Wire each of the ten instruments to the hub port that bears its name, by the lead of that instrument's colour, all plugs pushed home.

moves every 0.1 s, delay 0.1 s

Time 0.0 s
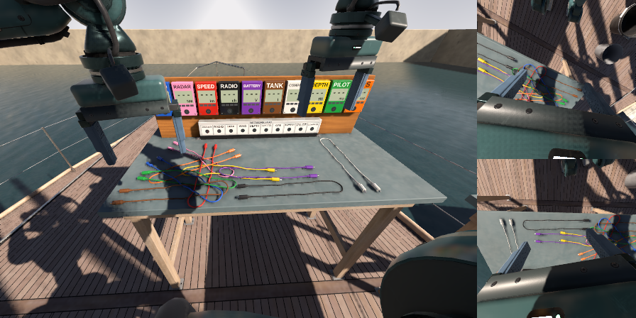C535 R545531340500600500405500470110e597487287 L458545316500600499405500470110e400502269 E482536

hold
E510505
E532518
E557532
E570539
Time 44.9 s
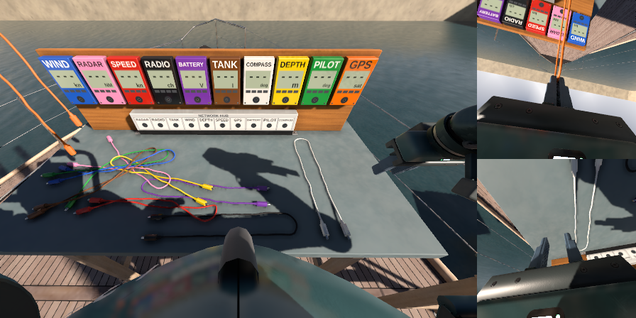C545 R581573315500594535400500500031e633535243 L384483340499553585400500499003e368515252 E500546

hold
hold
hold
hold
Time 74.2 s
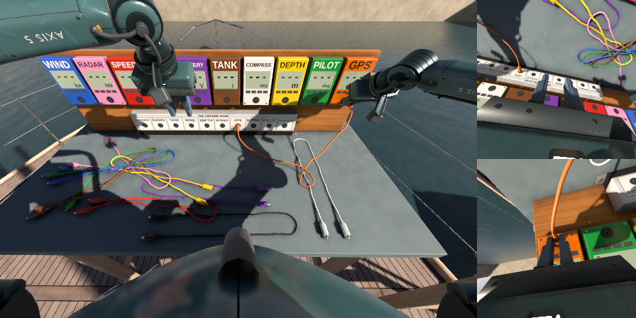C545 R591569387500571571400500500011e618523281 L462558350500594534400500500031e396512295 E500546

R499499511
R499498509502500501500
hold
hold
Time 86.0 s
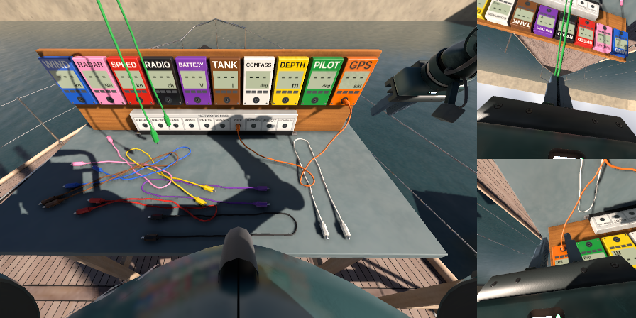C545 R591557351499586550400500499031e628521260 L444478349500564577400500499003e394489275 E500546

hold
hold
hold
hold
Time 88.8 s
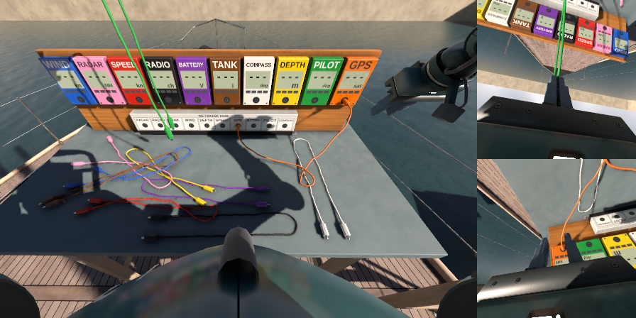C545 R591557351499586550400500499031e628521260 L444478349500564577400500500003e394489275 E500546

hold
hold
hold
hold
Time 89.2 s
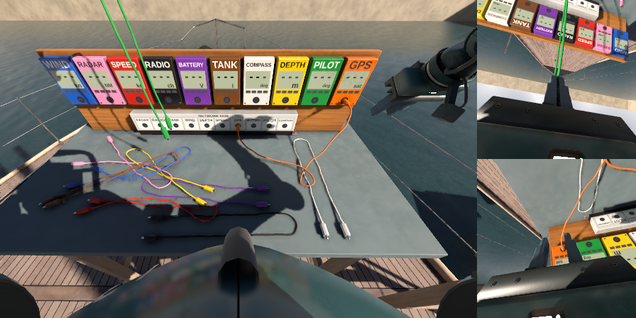C545 R591557351499586550400500499031e628521260 L444478349500564577400500500003e394489275 E500546

hold
hold
hold
hold
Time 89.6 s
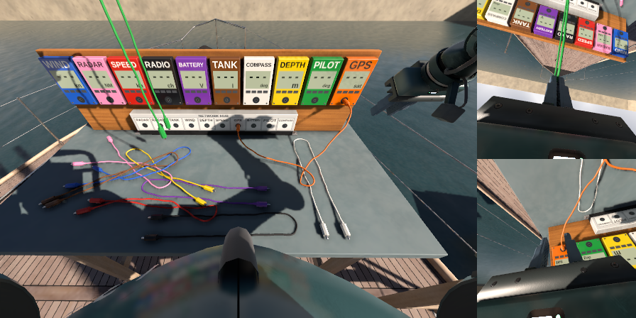C545 R591557351499586550400500499031e628521260 L444478349500564577400500500003e394489275 E500546

hold
hold
hold
hold
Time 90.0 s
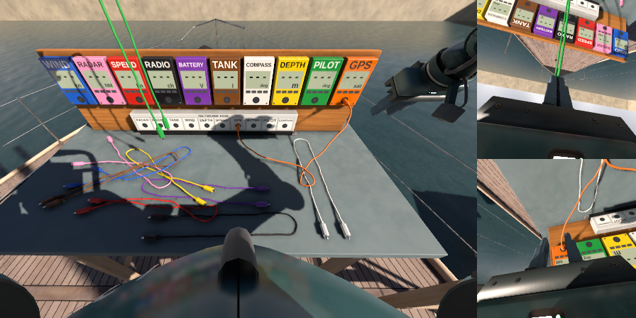C545 R591557351499586550400500499031e628521260 L444478349500564577400500500003e394489275 E500546

hold
hold
hold
hold
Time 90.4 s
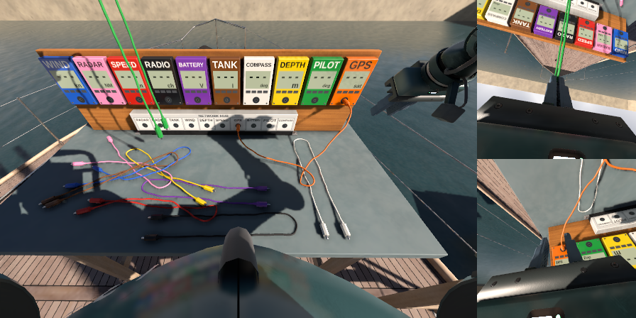C545 R591557351499586550400500499031e628521260 L444478349500564577400500500003e394489275 E500546

hold
hold
hold
hold
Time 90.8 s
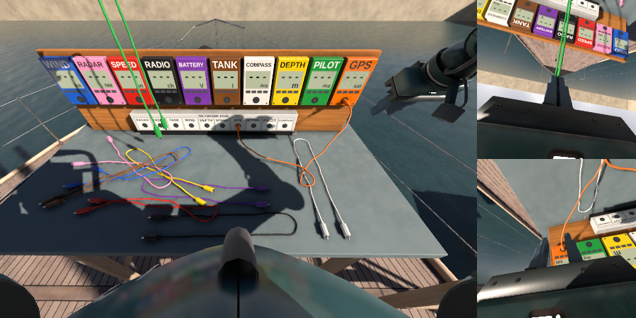C545 R591557351499586550400500499031e628521260 L444478349500564577400500500003e394489275 E500546

hold
hold
hold
hold
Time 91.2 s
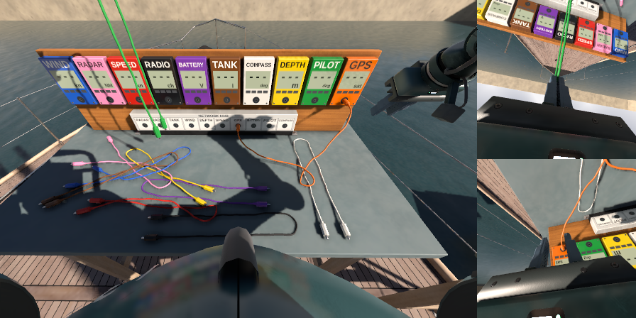C545 R591557351499586550400500499031e628521260 L444478349500564577400500500003e394489275 E500546

hold
hold
hold
L502503502500498500500
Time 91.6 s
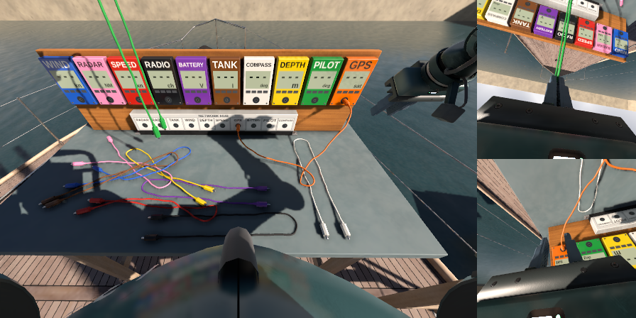C545 R591557351499586550400500499031e628521260 L444478349500564577400500500003e394489275 E500546

L505505504499495500500
L511510508499490500500
L516514511498486500500
L521520515498483500500
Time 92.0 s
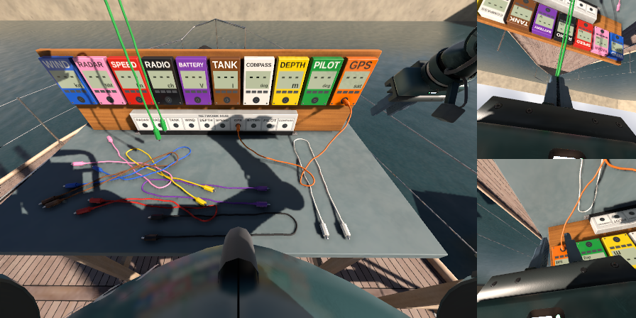C545 R591557351499586550400500499031e629521260 L448482352490565575401500487003e399487278 E500546

L523522517498481499500
L524523517498480499500
L524522517498480499500
L524522517498480499500
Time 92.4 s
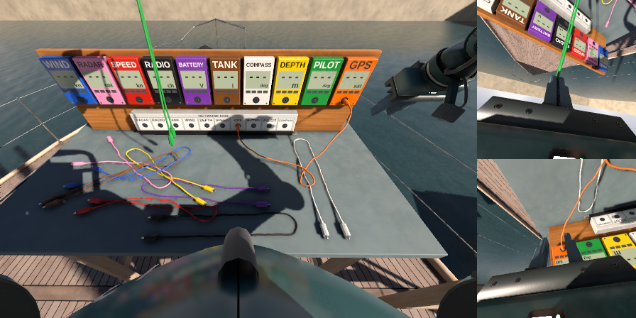C545 R591557351499586550400500499031e628521260 L457492359470568567408500460003e414484286 E500546

L524522517498480499500e547497516
L522520515498482499500e546498512
L519516513499485499500e541499508
L513512509499489499500e530501505
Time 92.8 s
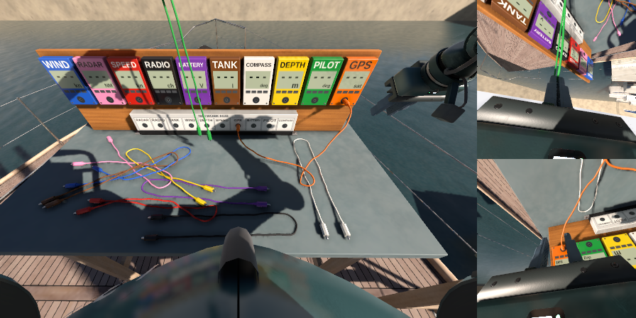C545 R590557351499586550400500499031e628521260 L466500365455570555422499437003e433483292 E500546

L508509505499493499500
L504510501497497496500
L503514499494500494500
L502517498492500492500
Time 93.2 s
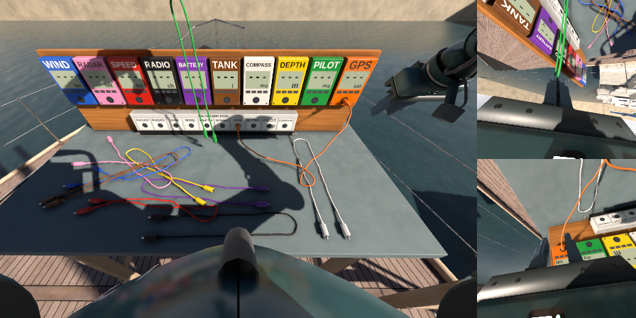C545 R590557351499586550400500499031e628521260 L469505366455575549426500433003e437485294 E500546

L502518497491500492500
L503519497490500491500
L503518497490501491500e497505504
L503519497490500491500e497504502
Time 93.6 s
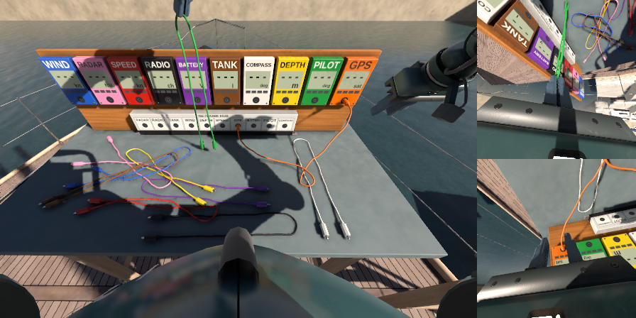C545 R591557351499586550400500499031e628521260 L470512365465586538426500433003e436488296 E500546

L503518497491500492500e496505503
L503519497491500492500
L502519498491500492500
L502518497491500492500
